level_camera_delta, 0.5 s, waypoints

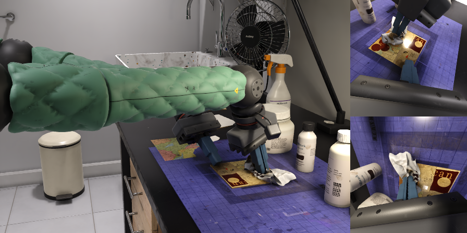R 196 360 814, 29 94 18, -78 34 -53, 2. L 96 363 864, 46 64 -62, -80 0 -59, 0. Camera 1144, 0 28 96, 100 1 0

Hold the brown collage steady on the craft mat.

R500500501500500500498 L500505500500500501500
